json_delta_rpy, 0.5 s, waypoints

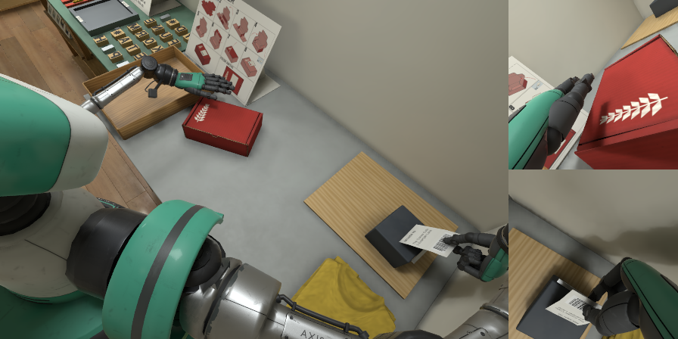R 309 -709 167, 36 47 -81, -48 -65 -59, 0, tips 16 40 123, 17 52 124, 7 45 63, -10 42 56, -22 42 51. L 637 26 54, 13 -42 -90, -27 86 -44, 30, tips 55 -104 75, 26 -143 97, 5 -153 102, -18 -145 97, -40 -123 85. Base. Camera 14 -312 734, 51 12 -85, 30 -95 4

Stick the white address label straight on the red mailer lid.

{"right": {"position": {"x": 35.3, "y": 48.1, "z": 45.3}, "rotation": {"roll": 0.2, "pitch": 0.1, "yaw": 0.1}, "thumb": {"thumb_x": 1.1, "thumb_y": 4.4, "thumb_z": -1.1}, "index": {"index_x": 1.0, "index_y": -5.0, "index_z": -1.9}, "middle": {"middle_x": 0.0, "middle_y": 0.0, "middle_z": -0.1}, "ring": {"ring_x": 0.1, "ring_y": 1.7, "ring_z": -0.8}, "little": {"little_x": 0.3, "little_y": 0.3, "little_z": -0.6}}, "left": {"position": {"x": 0.2, "y": 0.1, "z": -0.3}, "thumb": {"thumb_x": 0.2, "thumb_y": -0.4, "thumb_z": 0.3}, "index": {"index_x": 0.8, "index_y": 0.0, "index_z": 0.2}, "ring": {"ring_x": 0.0, "ring_y": 0.0, "ring_z": 0.1}, "little": {"little_x": 0.0, "little_y": 0.8, "little_z": 0.5}}, "base": {"forward": -0.1, "left": 0.1, "turn_left": 0.0}}
